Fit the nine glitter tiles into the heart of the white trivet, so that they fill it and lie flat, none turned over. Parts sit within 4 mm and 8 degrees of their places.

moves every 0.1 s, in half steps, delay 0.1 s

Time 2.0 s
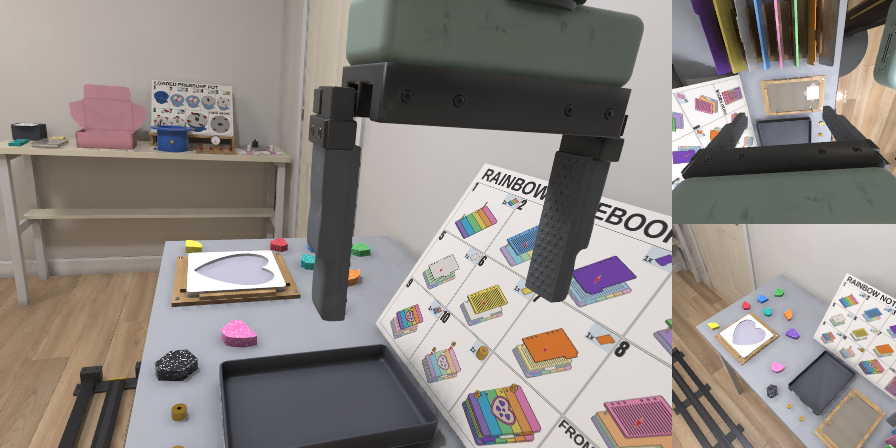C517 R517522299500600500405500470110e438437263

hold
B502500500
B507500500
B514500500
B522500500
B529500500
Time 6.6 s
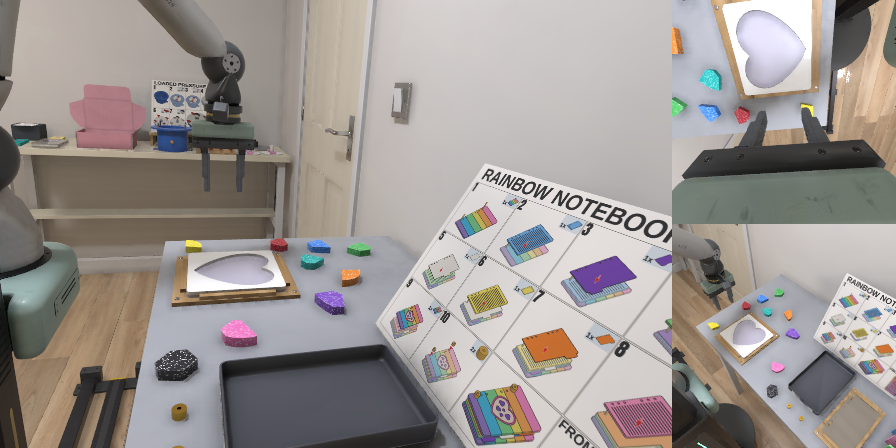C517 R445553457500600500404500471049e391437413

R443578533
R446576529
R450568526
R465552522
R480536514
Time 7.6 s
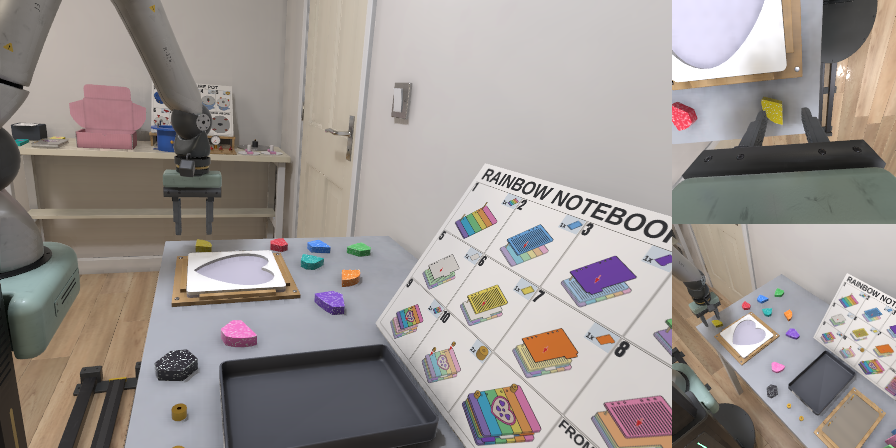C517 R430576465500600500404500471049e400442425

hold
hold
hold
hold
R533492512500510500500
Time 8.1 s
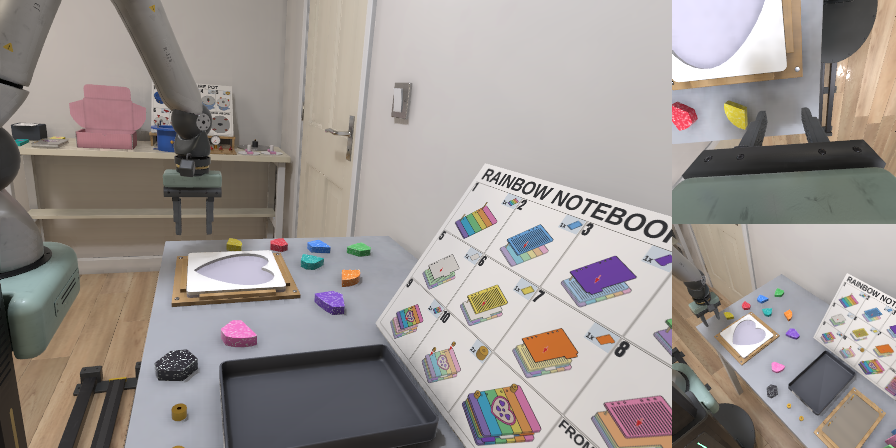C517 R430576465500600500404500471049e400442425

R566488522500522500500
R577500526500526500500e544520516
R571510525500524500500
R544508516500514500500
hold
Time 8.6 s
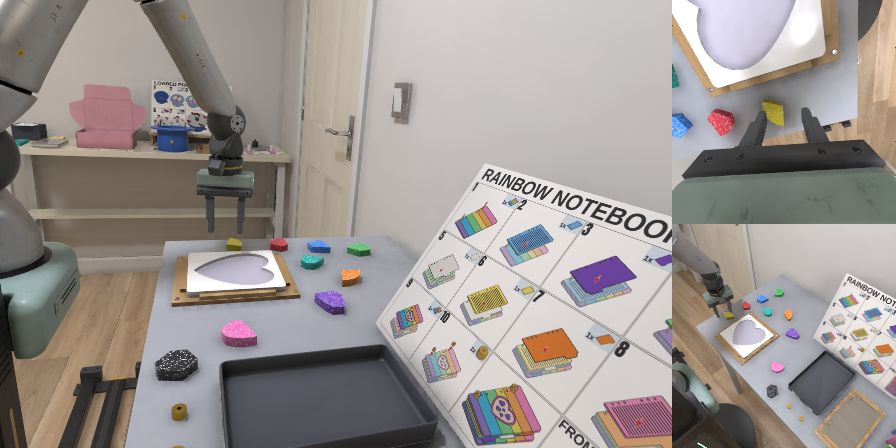C517 R447576471499600500401499490049e409447429

hold
hold
R511504505
R521508509
R517514506
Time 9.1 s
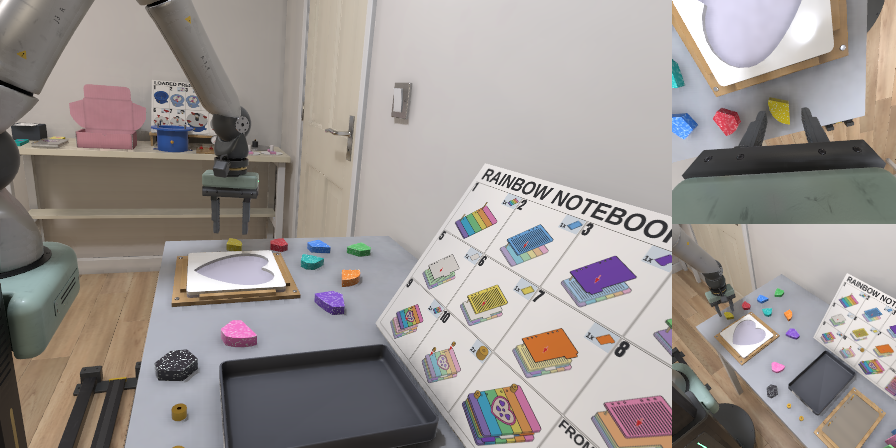C517 R450577473500600500401500490049e411448430

R504520500
R500524500
R500524500500498500495
R500518500
R500512500
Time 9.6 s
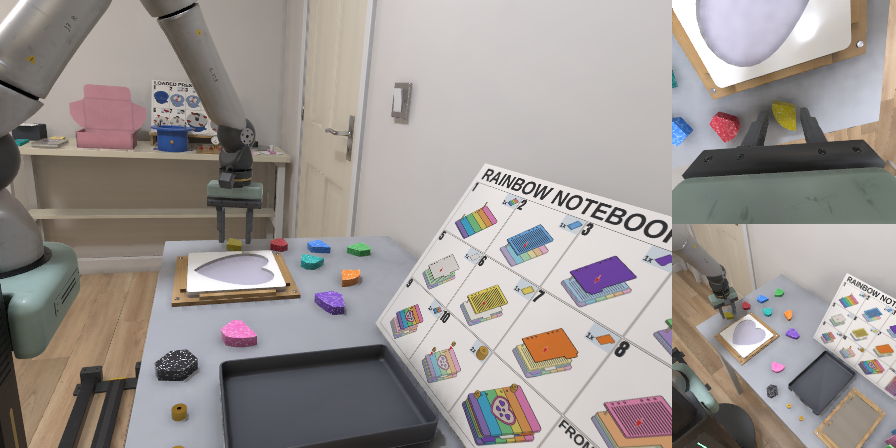C517 R450582473500600500401500489044e414450433

R500508500
hold
hold
R500498500500500500483
hold
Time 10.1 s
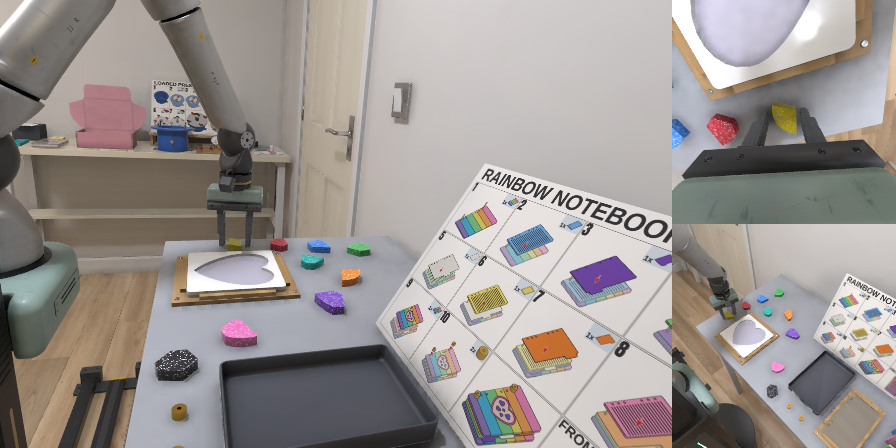C517 R450584473500600500401500489039e415451434

hold
hold
hold
R500500500500500500493
hold
R500500500500500500504
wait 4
R500492500
R500484500
R500474500
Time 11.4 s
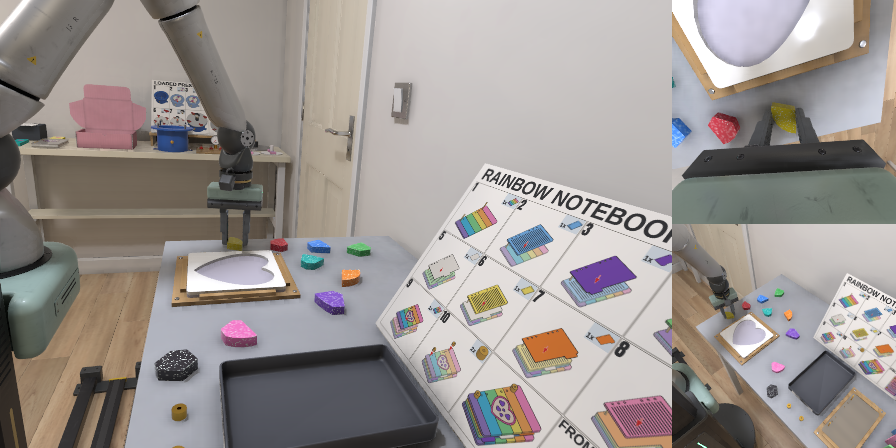C517 R450582473500600500401500489032e414450433

R500466498500502500500
R505462489500510500500
R513464473500520500500
R525472449500536500500
R536480426500552500500
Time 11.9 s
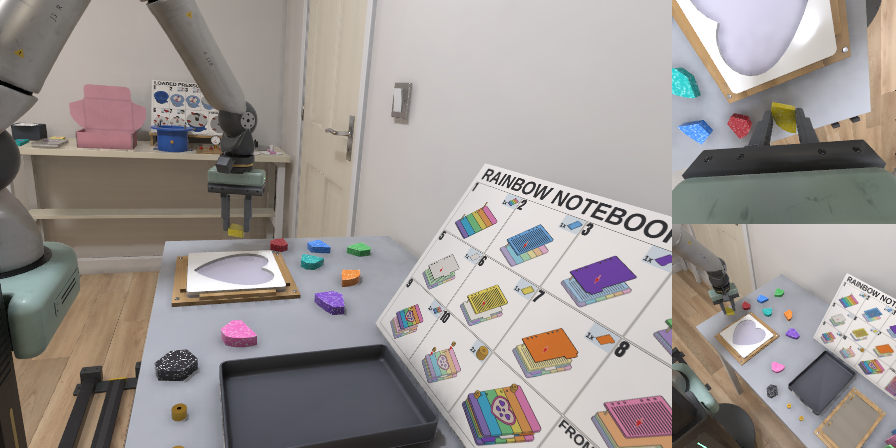C517 R453572466500600500400500505032e409446426

R541488412500564500500
R544494407500568500500
R544500405500568500500
R546504407498566500500
R543506411498564500500
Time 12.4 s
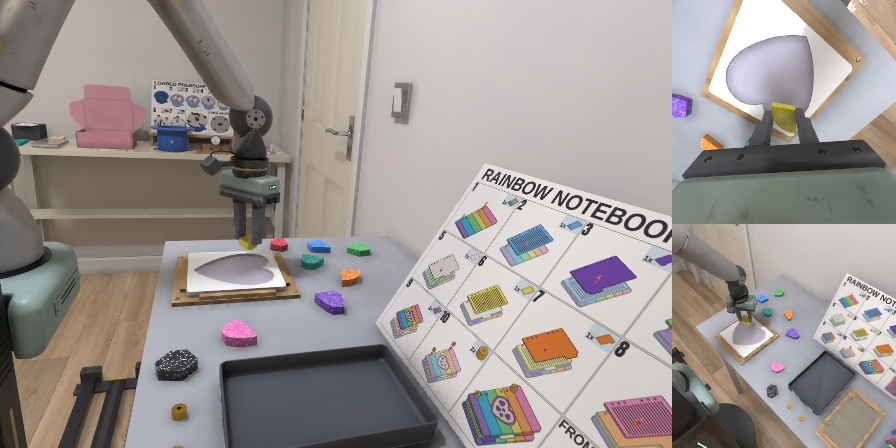C517 R466571441500600500423500564032e410444419

R539508418500558500500
R528510441500542500500
R519510464500526500500
R508512485500512500500
R502514496
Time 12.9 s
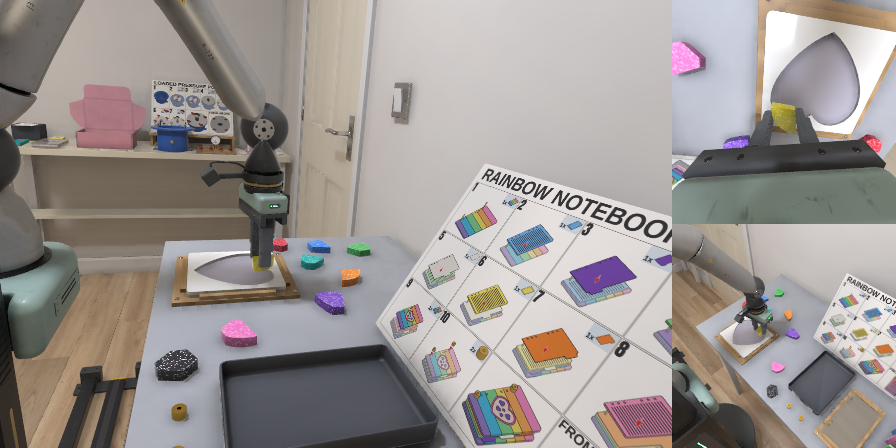C517 R472574427500600500450499587032e415446417

R500510500498500500500
R500504500
hold
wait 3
R498502500
R498506500
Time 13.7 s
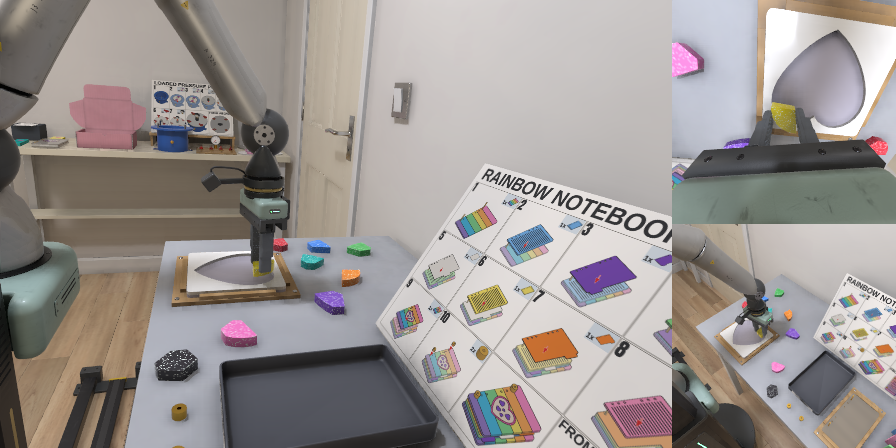C517 R472576427500600500450500587032e416447418

R498508500
R500510500
R500512500
R500512500
R500510500
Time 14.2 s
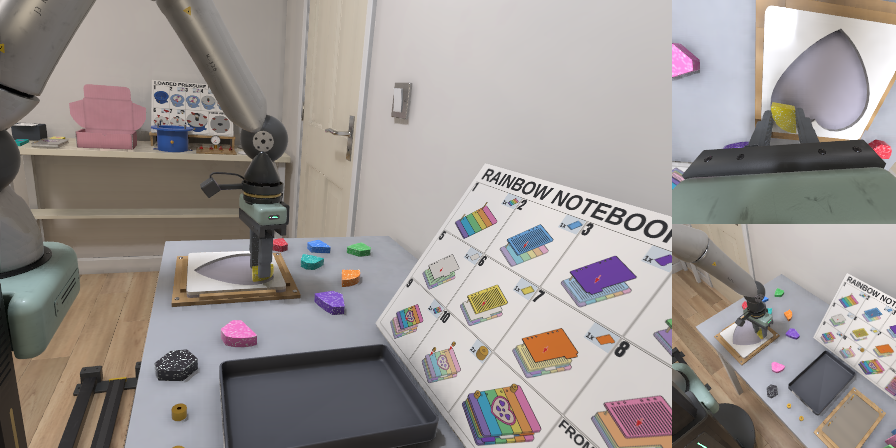C517 R472578427500600500450500587032e417448419

R502508500
R504508499
R502506498
hold
R500500500
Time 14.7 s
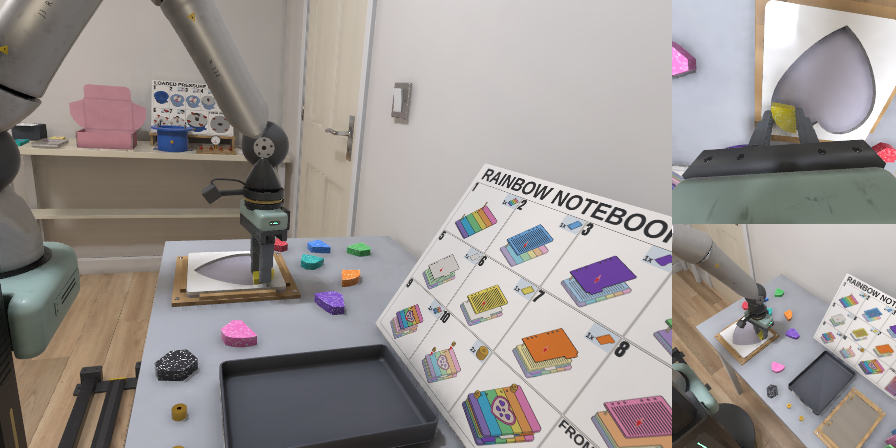C517 R473580426500600500450500587032e419449419

hold
hold
R500500500500500500510
R500500500500500500505
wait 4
R500494500
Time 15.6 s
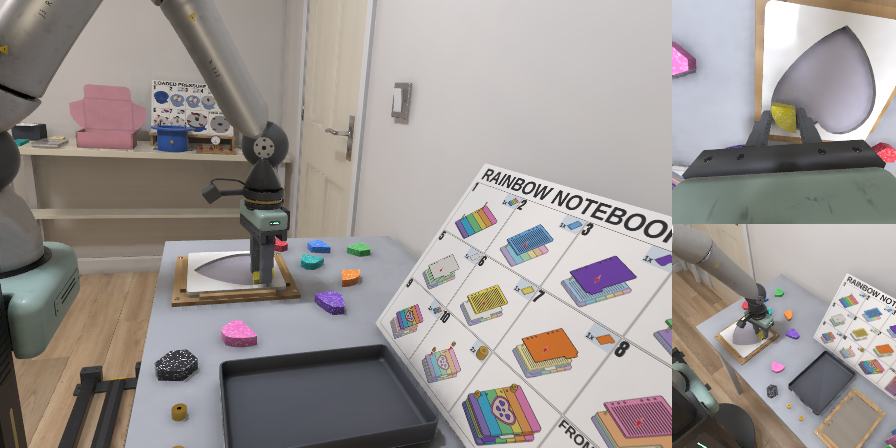C517 R473580426500600500450500587037e419449419

R500486500
R500476500
R502470502
R500476512500496500500
R500486530500492500507
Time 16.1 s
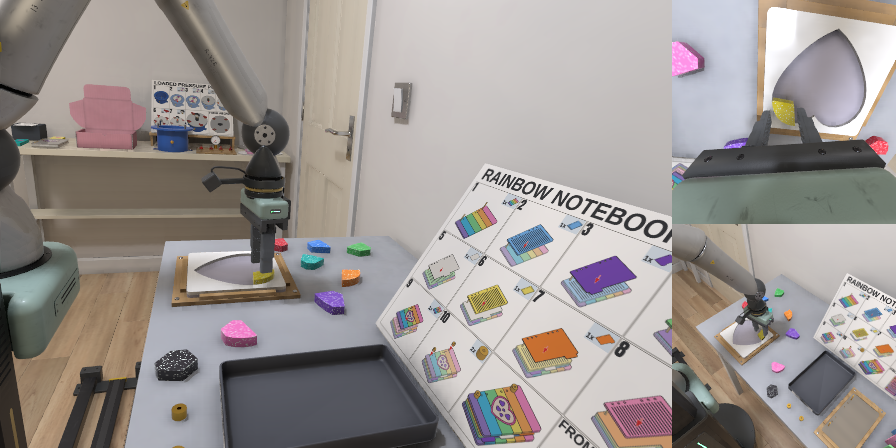C517 R473574428500600500449500586037e415447418

R501492559500488500500
R499496585500482500510
R500498599500478500500
R501500603500476500507e510514533
R501502605500476500500
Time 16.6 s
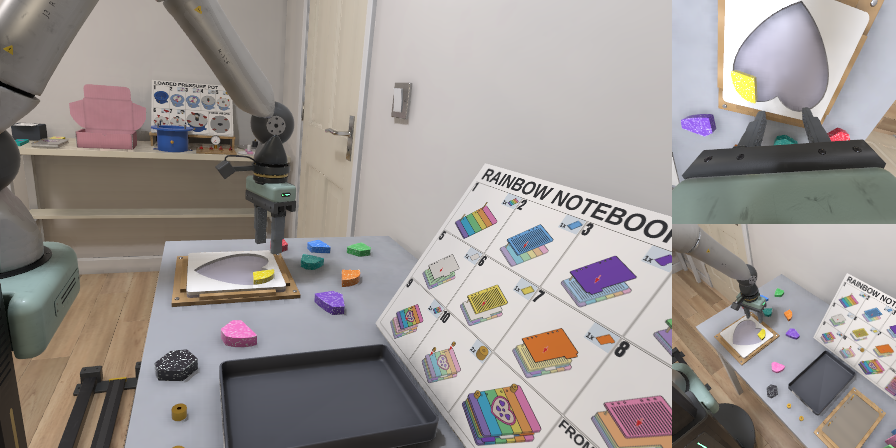C517 R473573450500600499435500576058e415449426

R501506605502478500500
R499508603502478500500
R500510593500480500500
R501512569500484500500
R501512538500490500500
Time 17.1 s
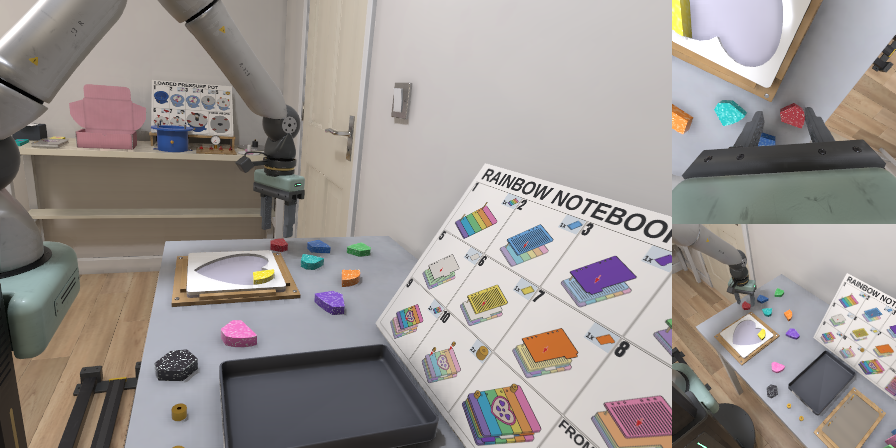C517 R473575476500600499421500562058e419455438

R500506516
R499502506
hold
hold
hold
R500510500502498500500
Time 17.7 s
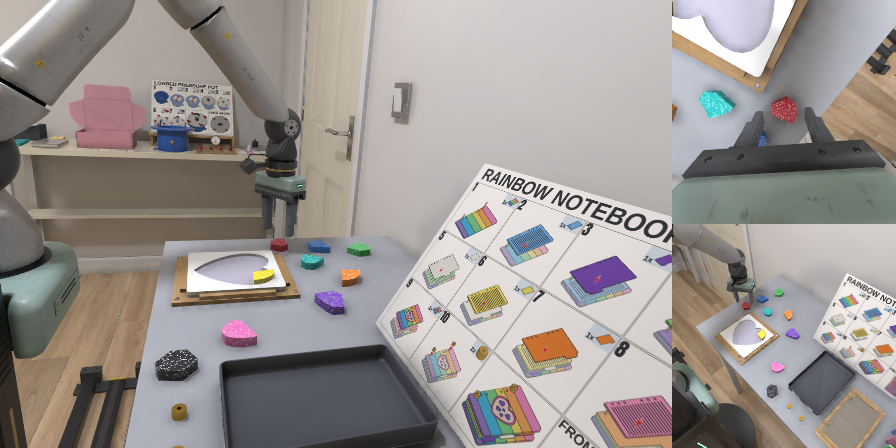C517 R473576478500600500420500560058e419456439

R498522500502496500500
R498528498500496500500
R500528498500498500495
R502522498
R502514500
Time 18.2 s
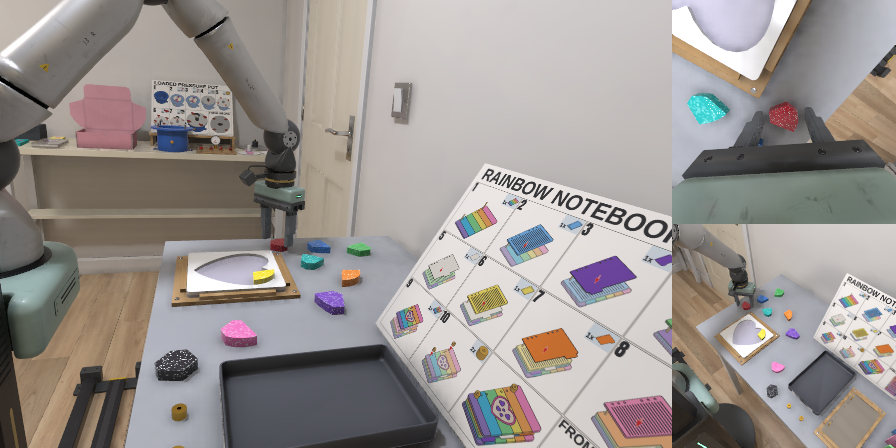C517 R473583478499600500419499558053e422459441

hold
R500502500
R500500500500500500483
hold
hold
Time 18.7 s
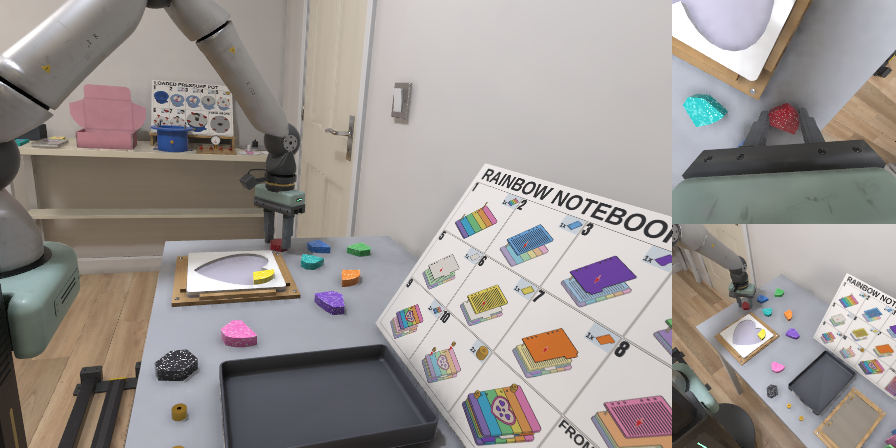C517 R473584478500600500419499558041e423460441

hold
R500500500500500500493
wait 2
R500492500
R500482500
R500472500
R500466498500502500500
R498464488498512500500
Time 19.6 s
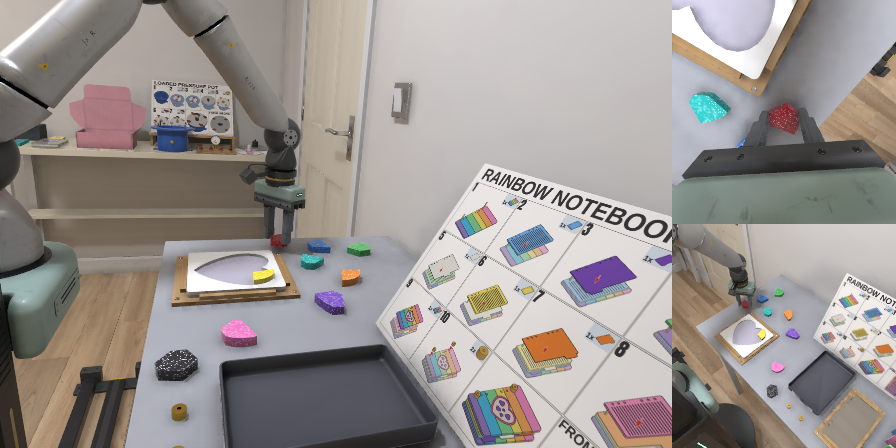C517 R473579478500600500419499559041e420457439

R497464475498524500500
R494470453500546500500
R491480430500568500500
R490490418500580500500
R489496414500584500500
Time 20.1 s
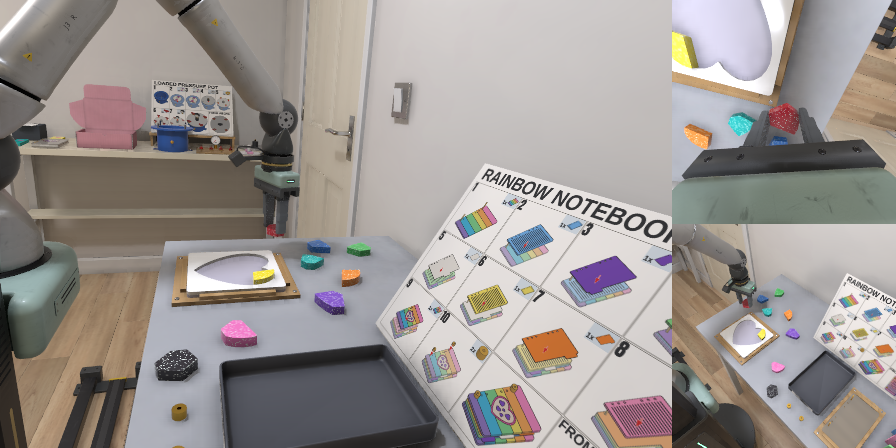C517 R471571465500600500451500587041e413450433

R489500412500584500500
R489502412500584500500
R490504418500582500500
R491508424498574502500
R495510445498552502500
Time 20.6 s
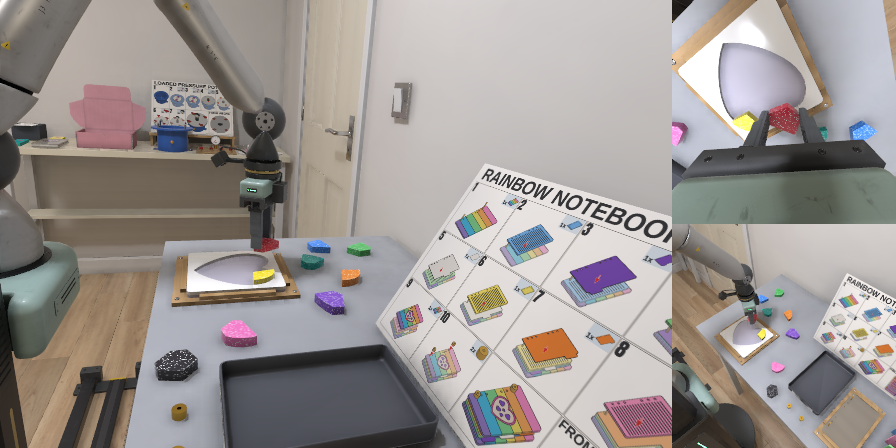C517 R468572442500600500529500596041e409446428

R496512467500532500500
R498512486500516500500
R499514496
R500510500
hold
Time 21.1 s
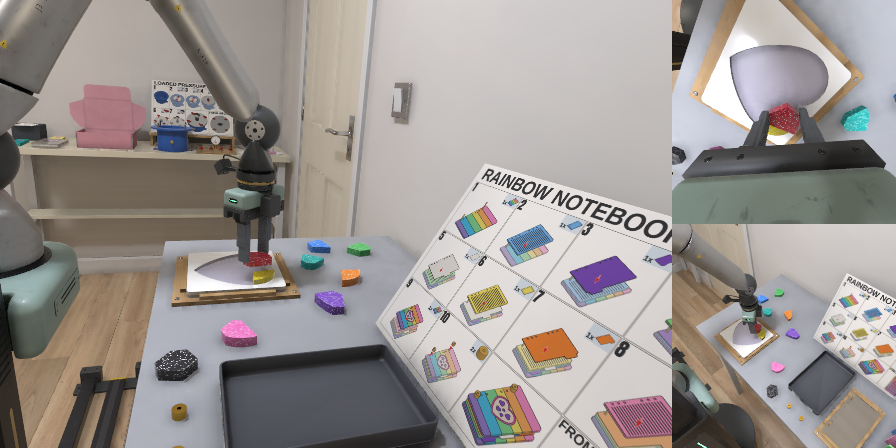C517 R468575435499600500550500587041e410447429

hold
hold
R500502500500498498500
R500504502
R500506502
R502510500
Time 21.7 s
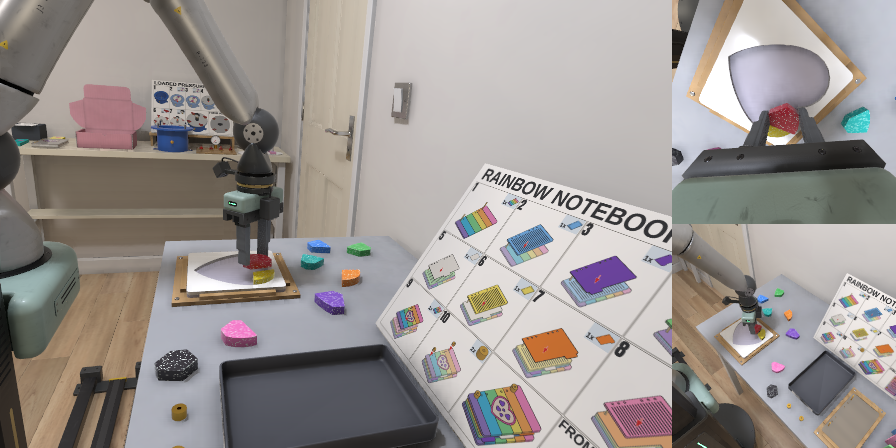C517 R468576435500600500549500587041e410447429

R502512498
R502510496
R500508498
R500510500e509504495
R502510500
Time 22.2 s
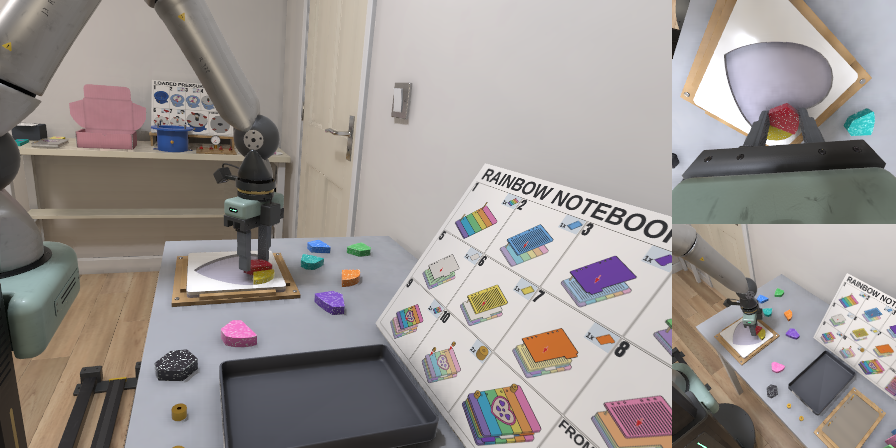C517 R468579435500600500549500587041e413449429

R504508500
hold
hold
hold
R500500500500500500510
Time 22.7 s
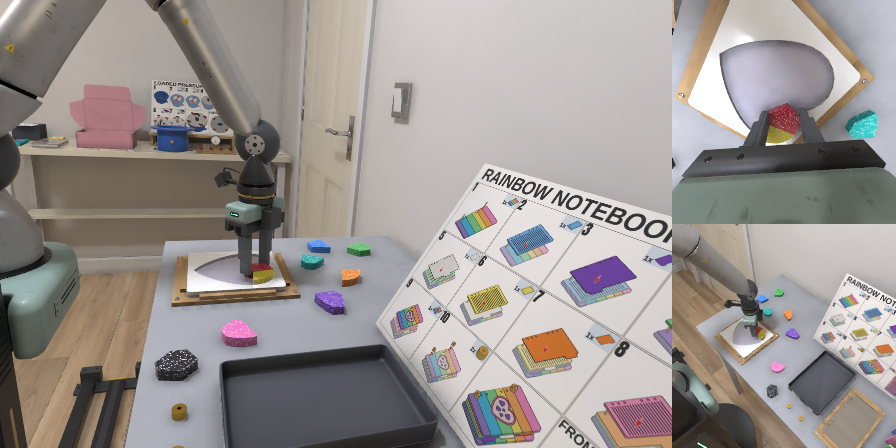C517 R468580435500600500549500587041e414449429

R500500500500500500505
hold
hold
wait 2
R500494500
R500486500
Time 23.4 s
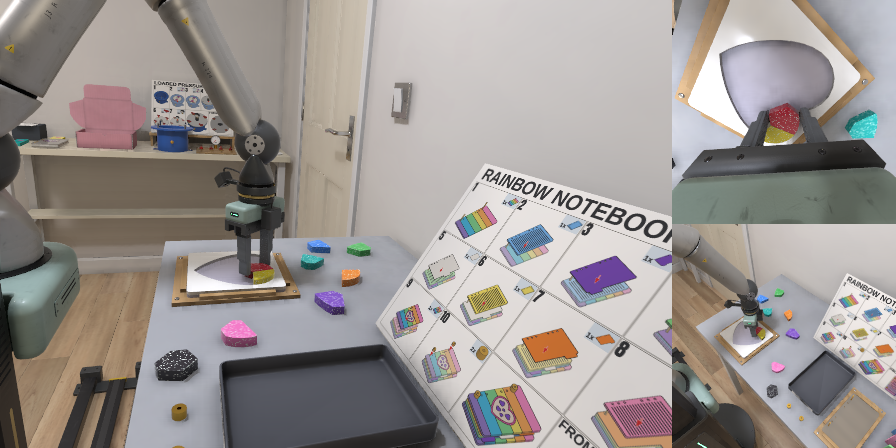C517 R468580435500600500549500587046e414449429

R500476500
R502472500500498502500
R504478502500488502500
R505490505500476500506
R509496511500454500500
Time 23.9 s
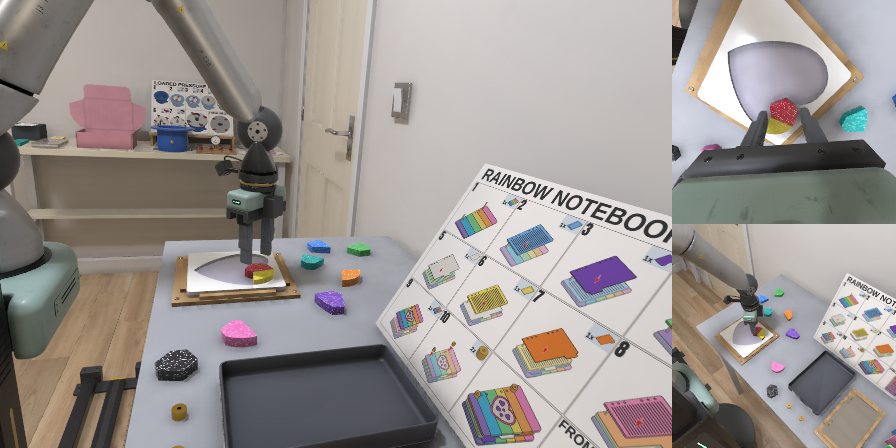C517 R469574435500600500543500590046e411447427

R516496514500434500511
R520496517500422500500
R518498516500418500505
R520498519500416500500
R520498519500416500500
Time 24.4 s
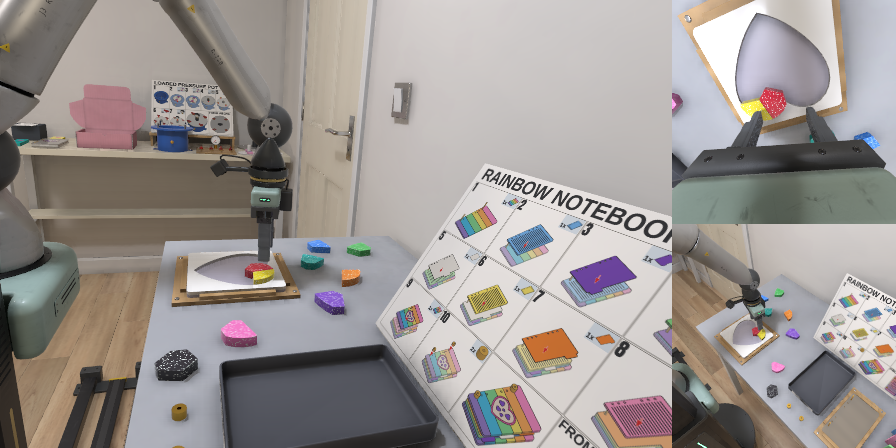C517 R473574440500600500476500597062e415448425

R520498519500416500500
R520498519500416500500
R520498519500416500500
R520500519500416500500
R520500519500416500500
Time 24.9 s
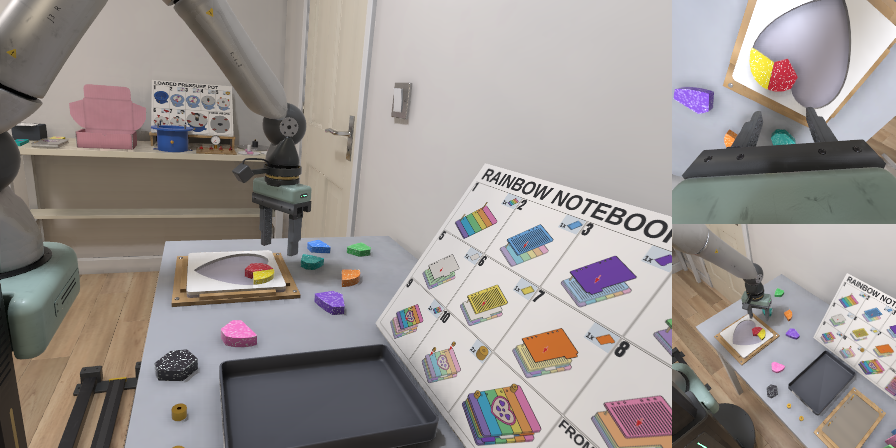C517 R479573444500600500417500555062e419450422

R520500519500416500500
R520502517502416500500
R520504517502416500500e527512479
R520502519500416500500e527514481
R520504519500416500500
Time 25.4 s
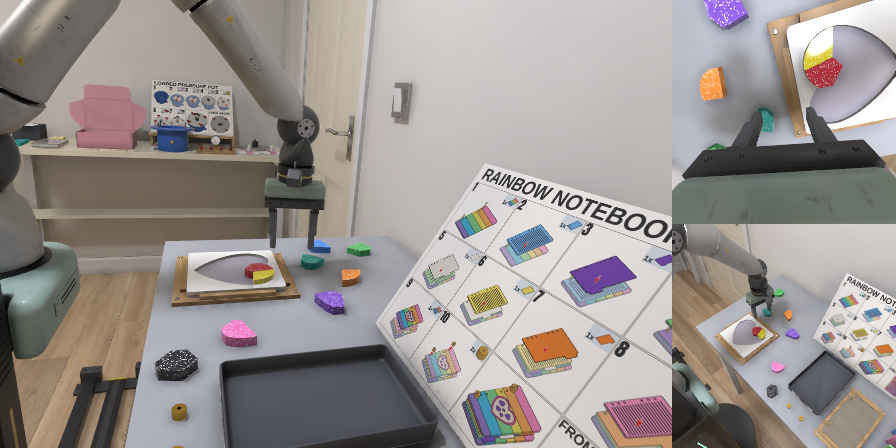C517 R485573450500600500405500469062e427454417

R520504519500416500500
R520504519500416500500
R520504519502416498500
R520506517502418498500
R520506517500420500500
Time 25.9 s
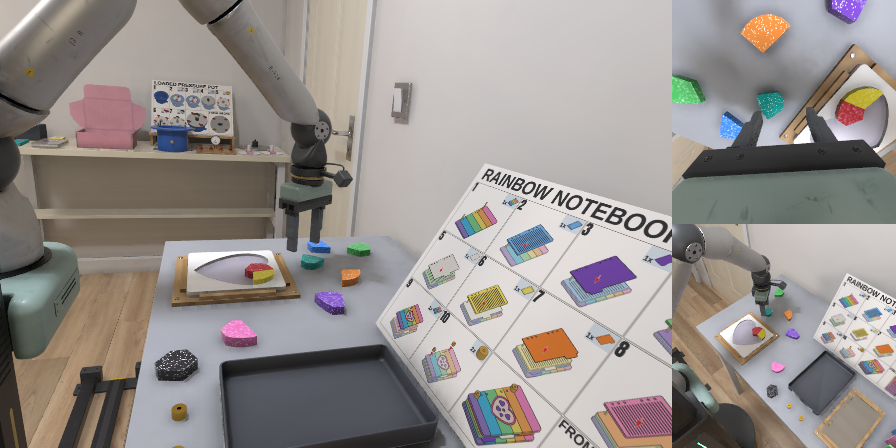C517 R490574455500600500451500413062e433458414

R518506516500428500500
R513506512500448500500
R507506507500468500500
R501504504500484500500
hold
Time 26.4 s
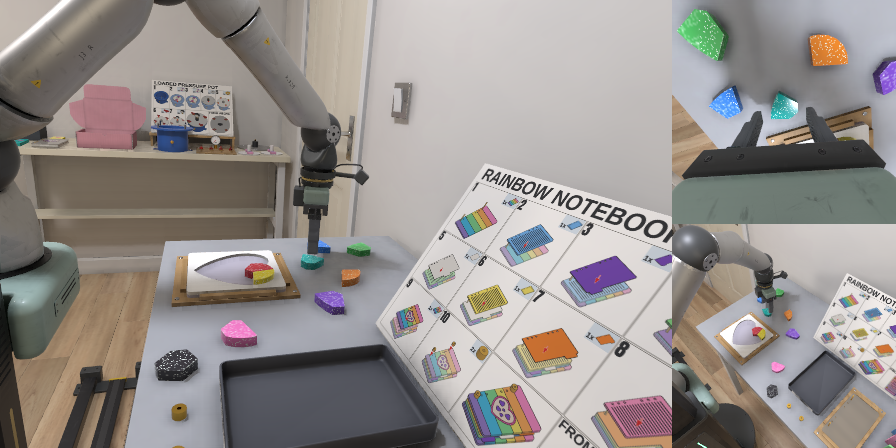C517 R494576459500600500508500400062e439463412

hold
hold
R500510500
R500522500500502500500
R500530500
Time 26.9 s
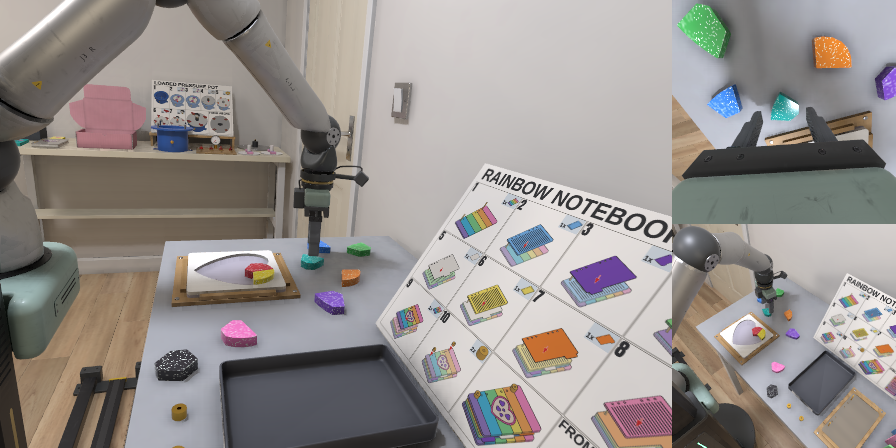C517 R494578458500600500508500400062e440464412

R498530500500500500495
R500522500
R500512500
R500506498
hold
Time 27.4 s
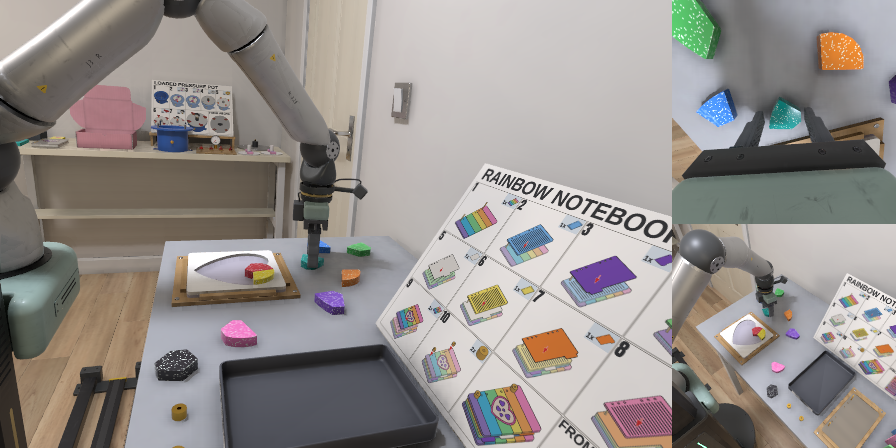C517 R494584458500600500508500400057e442466413

hold
R500500500500500500484
hold
hold
hold
R500500500500500500493
R500500500500500500504
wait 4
R500492500
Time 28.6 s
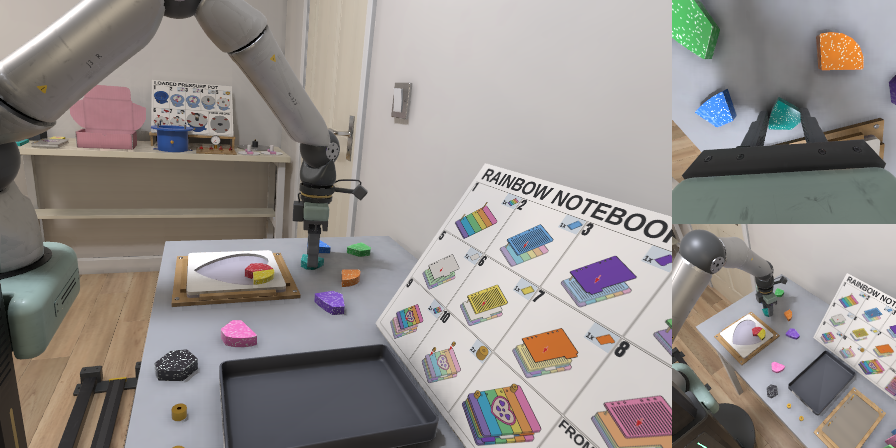C517 R494584458500600500508500400046e442466413

R500484500
R500472500
R500466500500502500500
R494464497500512500500
R489466491500526500500
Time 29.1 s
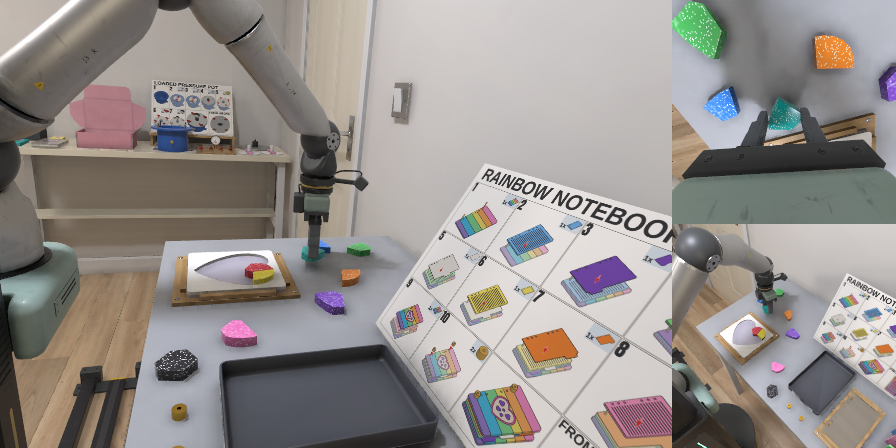C517 R494577458500600500506500400046e438462412

R482474480500548500500
R475482473500568500500
R470490466500580500500
R468494464500586500500
R466496464500586502500
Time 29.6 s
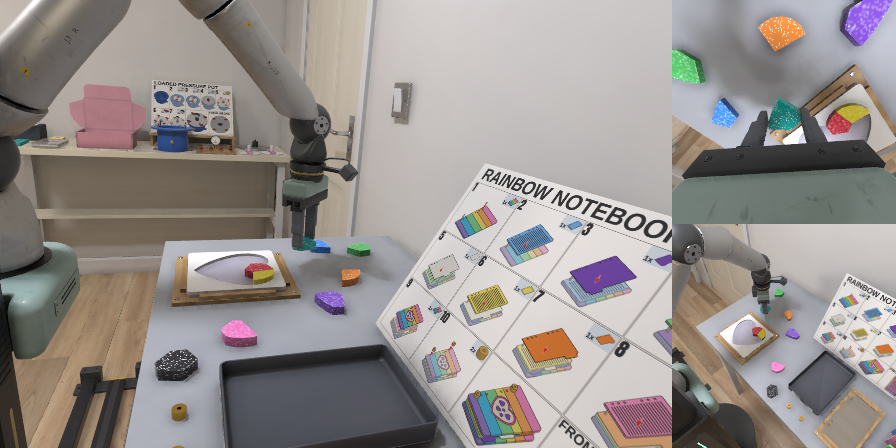C517 R487572451500600500450500414046e428454413

R466496465500586502500
R468498466500586500500e468480500
R468498464498588500500e470480500
R467500462498588502500
R466500465500586500500
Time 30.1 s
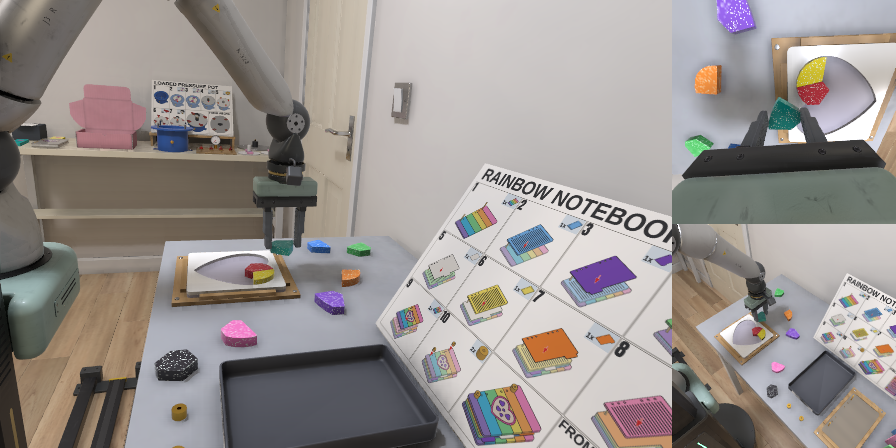C517 R479571442500600500404500473046e421449413

R468502466500586500500
R468502464500588500500
R468504464500588500500
R466504464500586502500
R470506466500582502500
